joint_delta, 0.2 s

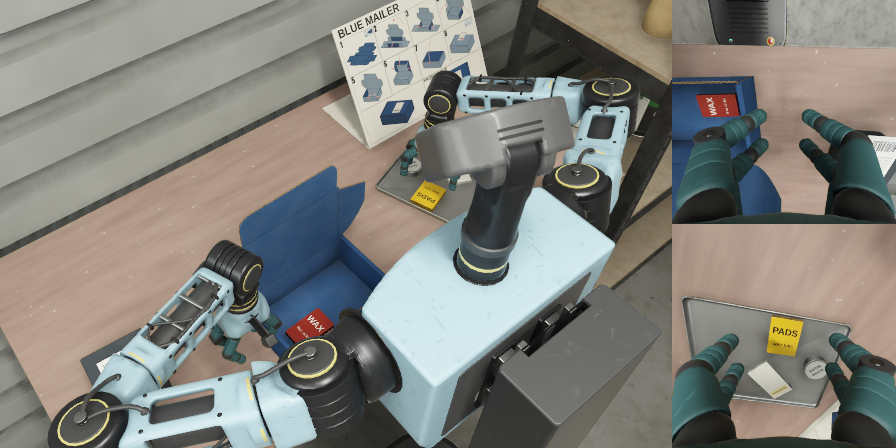R joints 74 70 -90 100 82 -77 2, 455 -353 105, 0 1 -100, 87 49 0, 94, tips 19 -55 131, 19 55 131, -19 56 131, -19 -55 131. L joints 71 68 -85 137 75 -87 -20, 329 205 148, 1 0 -100, -1 100 0, 36, tips 19 26 131, 19 -26 131, -19 -26 131, -19 26 131. Torso joints 745. Base. Camera -225 449 1193, 49 -39 -78, -62 -79 0

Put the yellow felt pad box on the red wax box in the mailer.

R493497505471499506565499t500500500i500500500m500501500r500500500 L500500500500500500500499t500500501i500500500m500500500r500500500 B500500500
